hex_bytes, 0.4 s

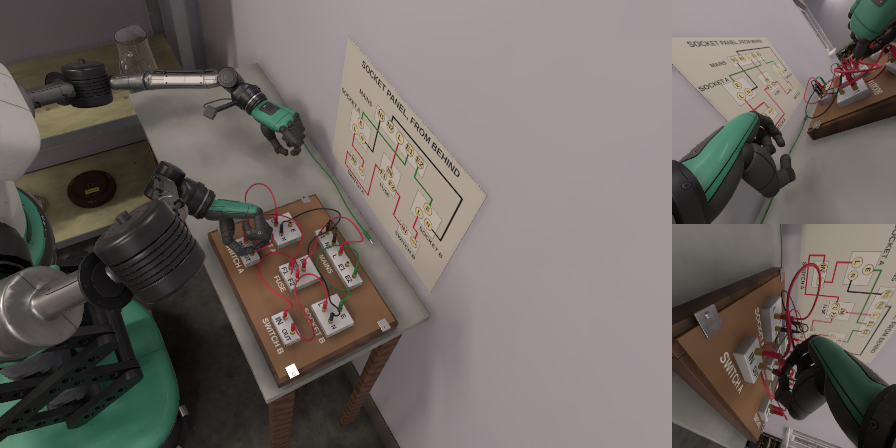R -72 817 490, 45 61 -65, 83 -1 56, 0, tips 17 38 106, 19 54 108, 6 45 63, -10 43 56, -22 42 51. L -20 836 776, 46 82 -34, -66 57 49, 5, tips 18 -33 106, 18 -62 108, 6 -43 74, -10 -40 66, -21 -39 60. Base. Camera 900, 8 82 57, 99 -10 0

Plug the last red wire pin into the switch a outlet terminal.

8467F47B377C94588DFEF800800800800800800800800800800800800800800800800800800800800800F49800800800800800800800800800800800800800800800800800800
